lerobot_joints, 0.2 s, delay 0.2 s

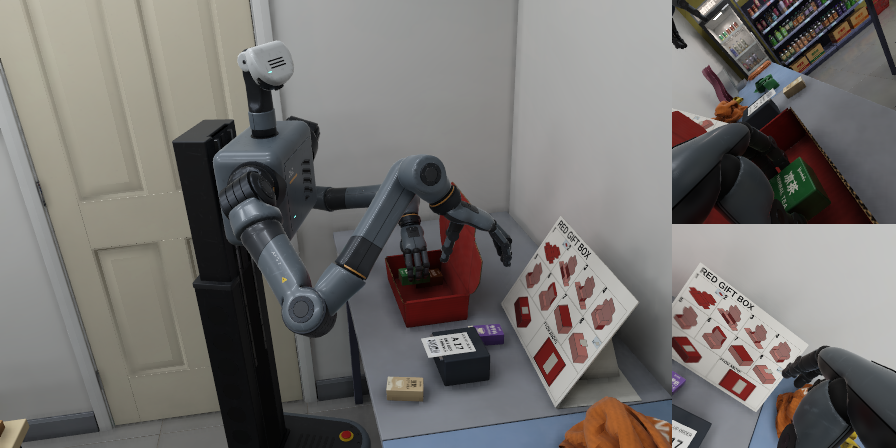R joints 33 40 -9 123 44 -103 27, 562 -216 1145, 0 0 -100, 98 22 0, 96, tips 17 -13 122, 29 106 123, 6 107 125, -18 107 121. L joints -20 31 -6 130 65 -73 -53, 372 187 856, 6 -16 -99, -34 93 -17, 43, tips 17 -15 124, 26 -75 125, 6 -75 125, -15 -75 121. Torso joints 715. Base. Camera 601 -1352 1770, -25 87 -43, 97 24 -8
{"right_j1.pos": 32.9, "right_j2.pos": 40.2, "right_j3.pos": -8.7, "right_j4.pos": 123.2, "right_j5.pos": 43.7, "right_j6.pos": -102.9, "right_j7.pos": 27.4, "right_grip.pos": 100, "right_thumb_x.pos": 16.7, "right_thumb_y.pos": -12.6, "right_thumb_z.pos": 121.9, "right_index_x.pos": 29.1, "right_index_y.pos": 106.1, "right_index_z.pos": 123.3, "right_middle_x.pos": 5.6, "right_middle_y.pos": 106.8, "right_middle_z.pos": 124.6, "right_ring_x.pos": -18.0, "right_ring_y.pos": 106.8, "right_ring_z.pos": 121.4, "left_j1.pos": -20.5, "left_j2.pos": 30.7, "left_j3.pos": -5.6, "left_j4.pos": 129.8, "left_j5.pos": 64.8, "left_j6.pos": -73.3, "left_j7.pos": -53.2, "left_grip.pos": 45, "left_thumb_x.pos": 16.6, "left_thumb_y.pos": -15.0, "left_thumb_z.pos": 123.5, "left_index_x.pos": 26.1, "left_index_y.pos": -74.6, "left_index_z.pos": 124.6, "left_middle_x.pos": 5.6, "left_middle_y.pos": -74.8, "left_middle_z.pos": 124.7, "left_ring_x.pos": -15.1, "left_ring_y.pos": -75.2, "left_ring_z.pos": 120.9, "t1.pos": 715.1, "forward.pos": 0.0, "left.pos": 0.0, "turn_left.pos": 0.0}

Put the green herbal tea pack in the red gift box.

{"right_j1.pos": 33.2, "right_j2.pos": 40.1, "right_j3.pos": -8.9, "right_j4.pos": 122.8, "right_j5.pos": 43.6, "right_j6.pos": -102.8, "right_j7.pos": 27.3, "right_grip.pos": 100, "right_thumb_x.pos": 16.9, "right_thumb_y.pos": -11.9, "right_thumb_z.pos": 122.2, "right_index_x.pos": 29.5, "right_index_y.pos": 106.3, "right_index_z.pos": 123.9, "right_middle_x.pos": 5.6, "right_middle_y.pos": 106.7, "right_middle_z.pos": 124.6, "right_ring_x.pos": -18.0, "right_ring_y.pos": 106.3, "right_ring_z.pos": 121.5, "left_j1.pos": -20.2, "left_j2.pos": 29.5, "left_j3.pos": -8.5, "left_j4.pos": 122.9, "left_j5.pos": 64.0, "left_j6.pos": -69.0, "left_j7.pos": -58.5, "left_grip.pos": 30, "left_thumb_x.pos": 17.0, "left_thumb_y.pos": -20.0, "left_thumb_z.pos": 123.3, "left_index_x.pos": 26.2, "left_index_y.pos": -72.1, "left_index_z.pos": 124.9, "left_middle_x.pos": 5.6, "left_middle_y.pos": -72.9, "left_middle_z.pos": 124.7, "left_ring_x.pos": -15.1, "left_ring_y.pos": -74.1, "left_ring_z.pos": 120.9, "t1.pos": 715.0, "forward.pos": 0.0, "left.pos": 0.0, "turn_left.pos": 0.0}
